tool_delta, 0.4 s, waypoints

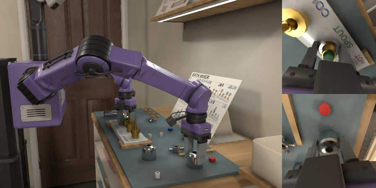R 174 352 781, 0 100 0, 46 0 -89, 51. L -77 347 1160, 0 100 0, -84 0 54, 53. Base. Camera 395, 0 17 98, 100 1 0

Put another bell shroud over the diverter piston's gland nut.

R494477465500500500490 L500500500500500500518 B500500500
